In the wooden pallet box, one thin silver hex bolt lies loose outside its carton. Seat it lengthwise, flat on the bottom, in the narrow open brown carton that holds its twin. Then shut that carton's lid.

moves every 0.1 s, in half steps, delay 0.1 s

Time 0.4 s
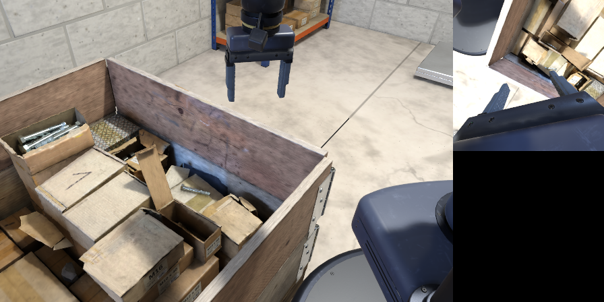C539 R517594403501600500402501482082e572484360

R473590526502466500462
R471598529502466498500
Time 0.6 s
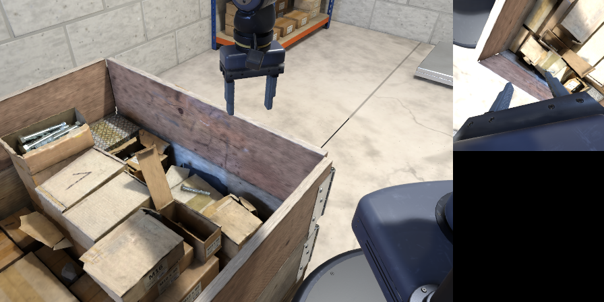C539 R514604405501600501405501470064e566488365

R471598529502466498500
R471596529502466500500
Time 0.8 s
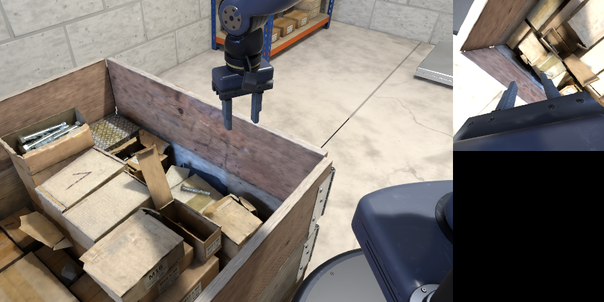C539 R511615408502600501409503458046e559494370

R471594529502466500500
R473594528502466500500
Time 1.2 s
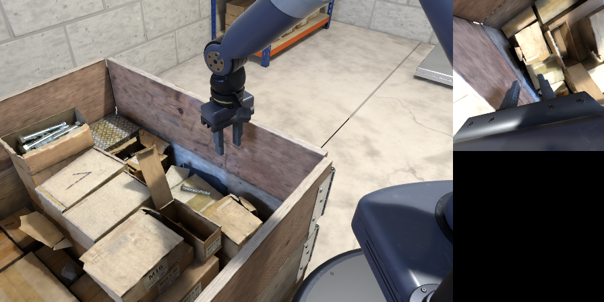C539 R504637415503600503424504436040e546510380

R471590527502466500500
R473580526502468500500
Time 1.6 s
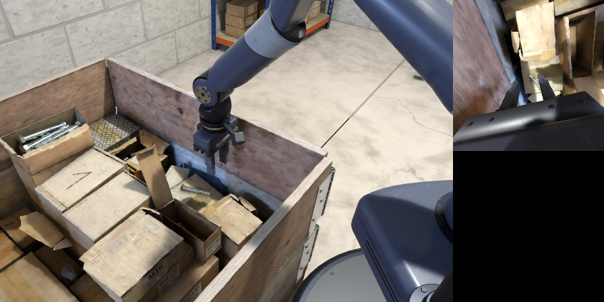C539 R498656421503600504443505418040e538528386

R468584531502466500500
R469576529502466502500
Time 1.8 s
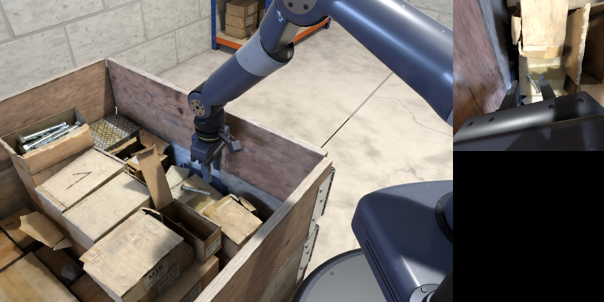C539 R494666424503600505454506411040e535538389

R474562524502472502500
R481542516502480500500
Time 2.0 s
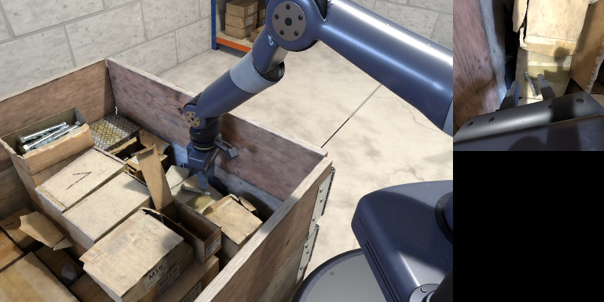C539 R491674427502600505466506406040e532548391

R490524510502488500500
hold
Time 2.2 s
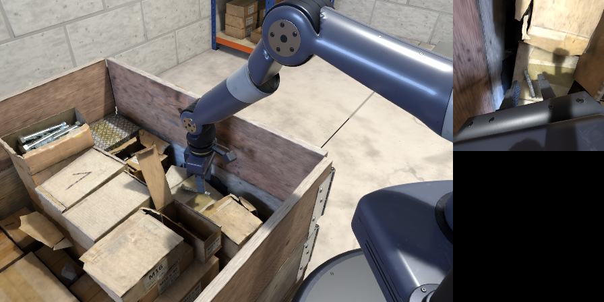C539 R489679429502600506473507404040e532554391

R500498500
hold
hold
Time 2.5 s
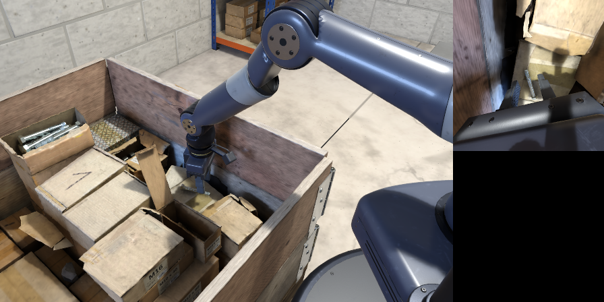C539 R489679429502600507473507404040e531556391

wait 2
R500496500
hold
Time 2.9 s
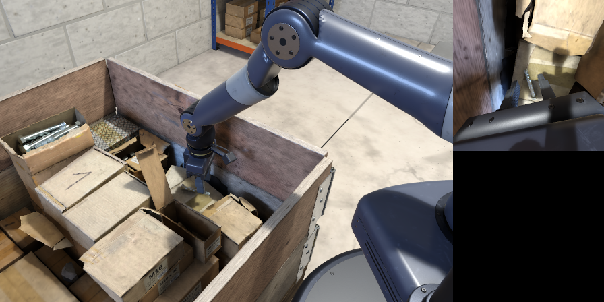C539 R489679429502600507473507404040e531556391

hold
R502500500500500500484
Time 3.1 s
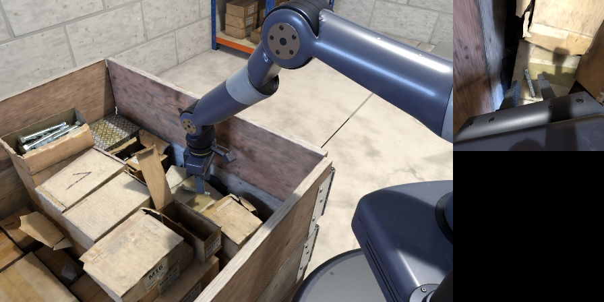C539 R489679429502600507473507404040e531556391

R505518503
R505536505500502502500
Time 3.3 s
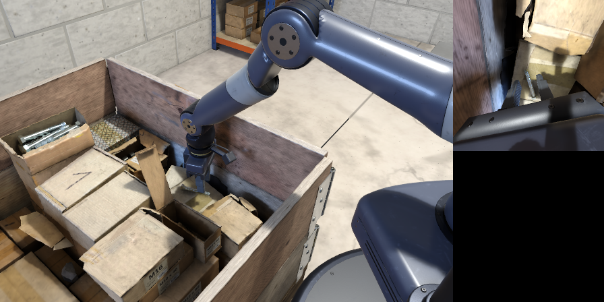C539 R489679429502600507473507404030e531556391

R505542505
R503536504
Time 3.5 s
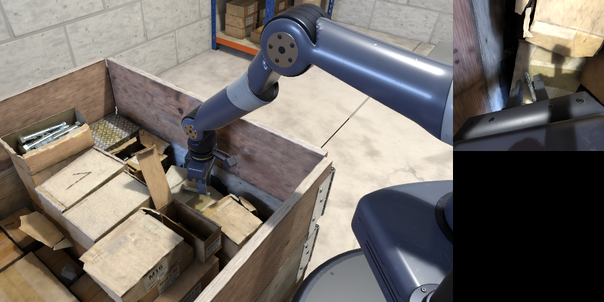C539 R490684430502600506472507404024e531559392

R502522502
R500510500
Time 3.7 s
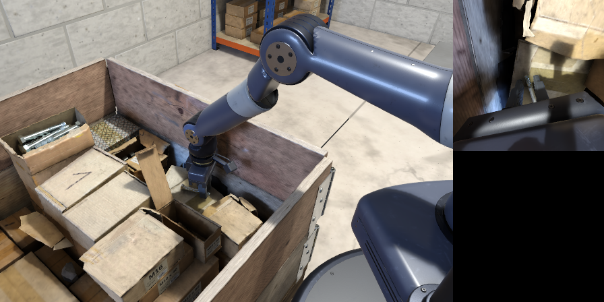C539 R490688430501600507472507404024e532563392

R500502500
hold
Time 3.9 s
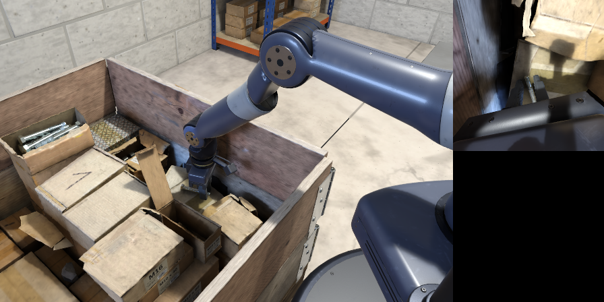C539 R490689430501600507472507404024e532565393

R500498500500500500476
hold
hold
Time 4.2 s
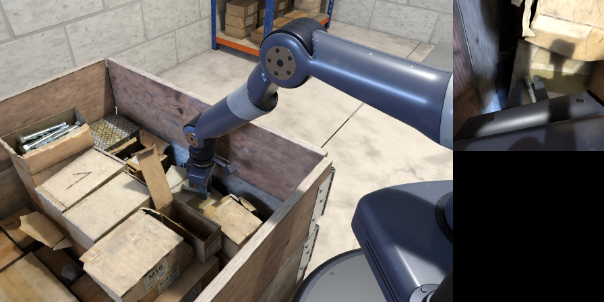C539 R490689430501600506472507404023e532565393

R502500500
hold
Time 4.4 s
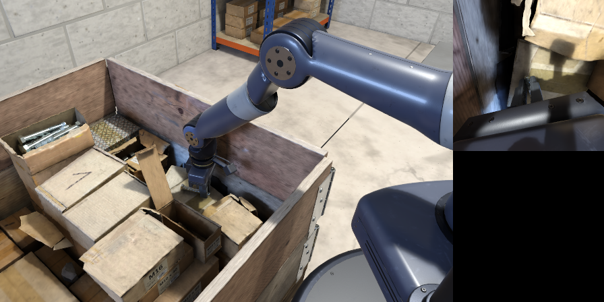C539 R490689430502600506472507404010e531565393

hold
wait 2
R502480498500502500500
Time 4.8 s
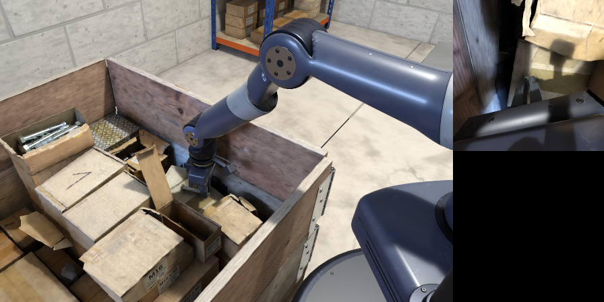C539 R490689430501600506472507404009e532565393

R502458491500504500500
R504440473498506502500
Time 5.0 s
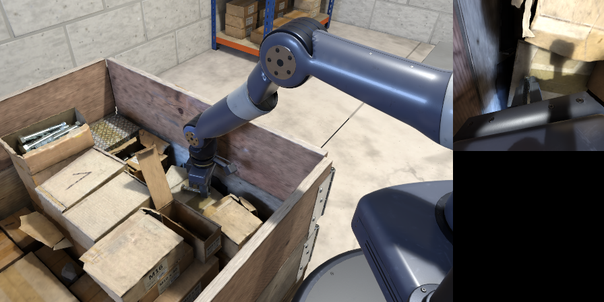C539 R490688430502600506472507404009e532564392

R512438449495510503500
R513438434494514501500
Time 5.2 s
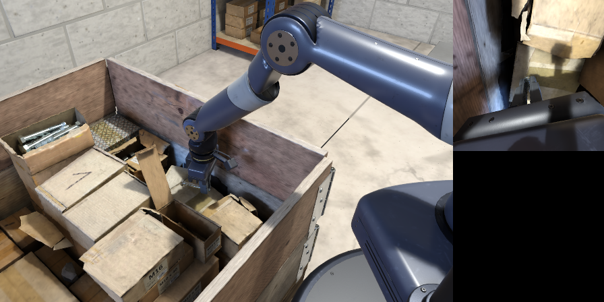C539 R490681427501600506469506405009e531556391

R513438426492514502500
R512446422493514504500
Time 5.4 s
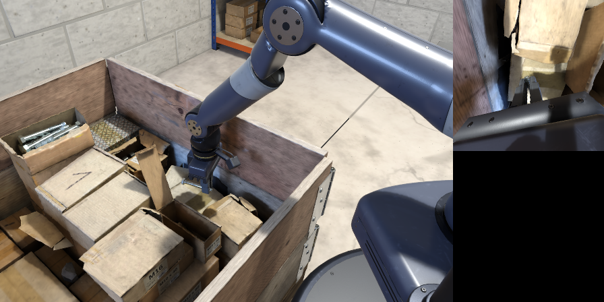C539 R492675420501600504464504407009e531547389

R507454419493516504500
R500466410494514501500
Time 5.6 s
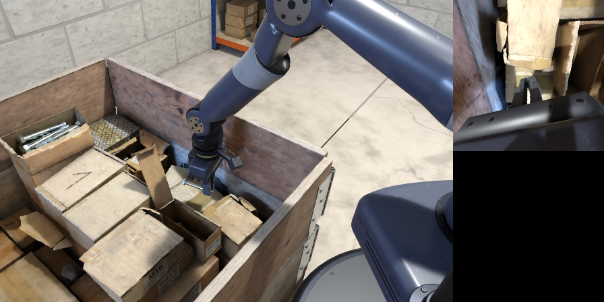C539 R493669412499600501460501409009e531539385

R493478409494512501500
R490490412495510503500
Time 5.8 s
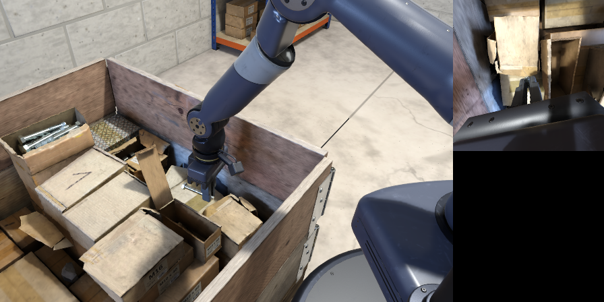C539 R493665405499600500455499411009e531533380

R489496419495510503500
R490498435
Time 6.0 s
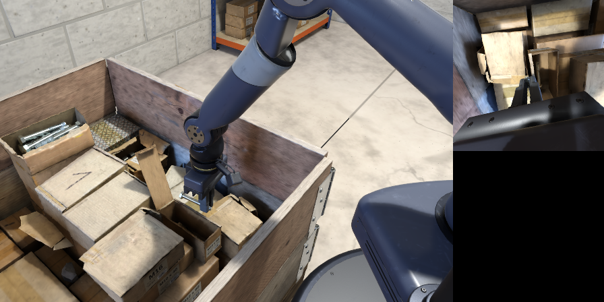C539 R492664393498600497451497413009e529530375

R493498458498504500500
R496498480
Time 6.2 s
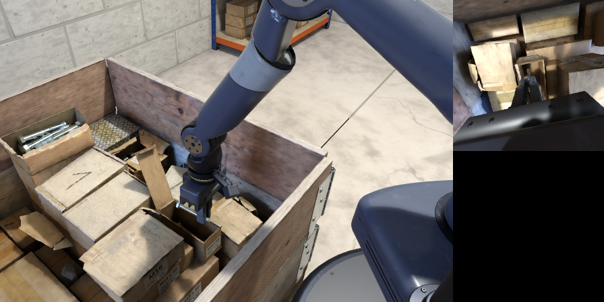C539 R491664385497600496448495414009e528529371

R499498494
hold
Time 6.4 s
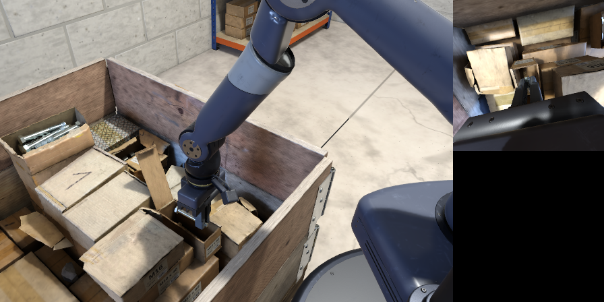C539 R491664382497600496447495415009e527529370

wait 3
R502500500
hold
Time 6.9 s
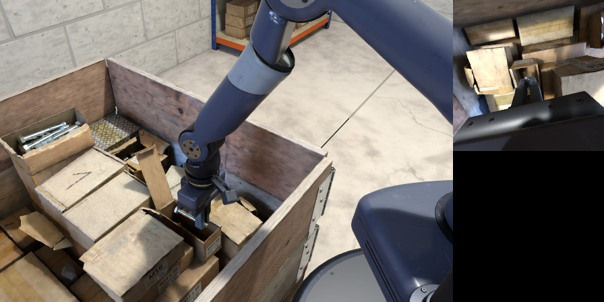C539 R490664382497600496447495415009e527529370

hold
hold
R500516500500502502500
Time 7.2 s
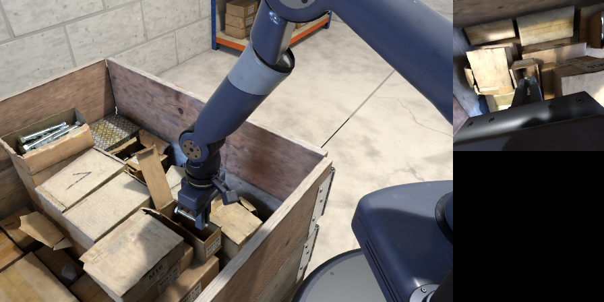C539 R491664382497600496447495415009e527529370

R498536500500504502500
R502550500
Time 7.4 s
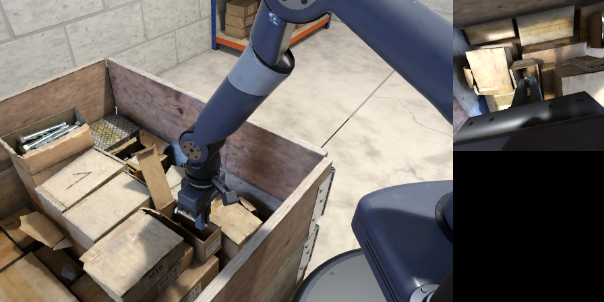C539 R491664382497600496447495415009e527530370

R504558497
R504558497
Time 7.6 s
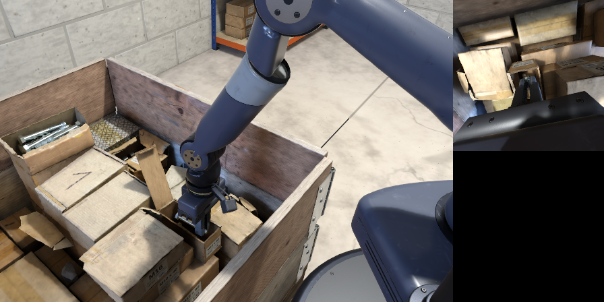C539 R491671382497600496446495416009e525535371

R504554497
R502540498
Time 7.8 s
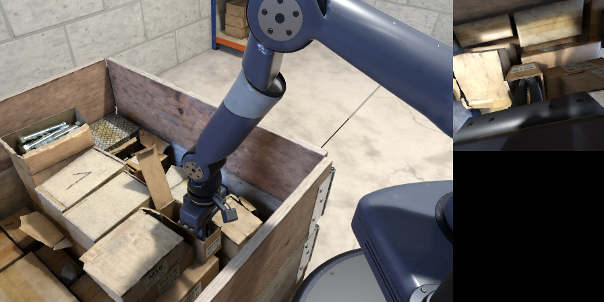C539 R491678382497600496446495416009e523541371

R502530498
R500524500
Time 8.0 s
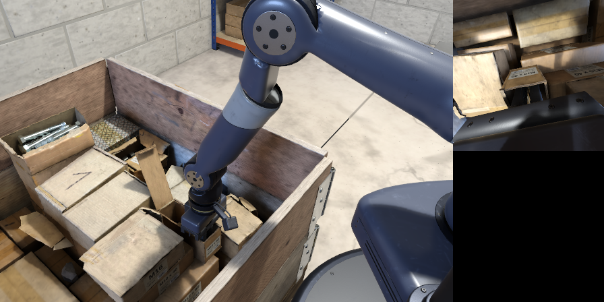C539 R491683382497600496446495416009e522545372

R500522500
R500514500
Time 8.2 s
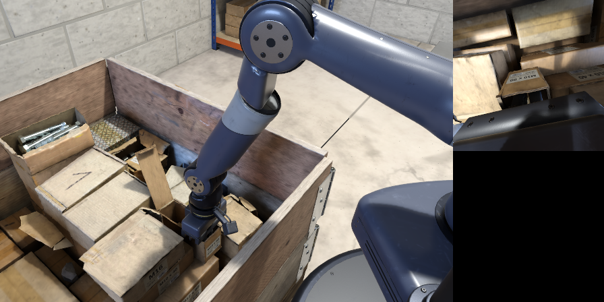C539 R491686382496600496446495416009e521548372

R500508500500500500510
R500502500500500500505
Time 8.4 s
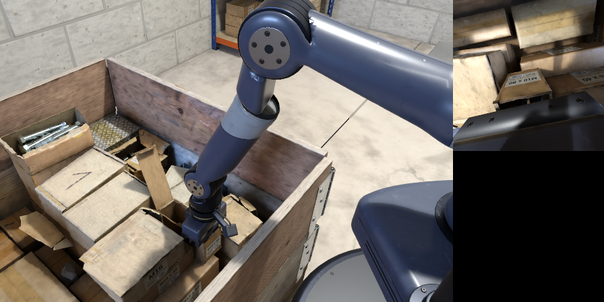C539 R491688382496600496446495416009e521550372

hold
hold
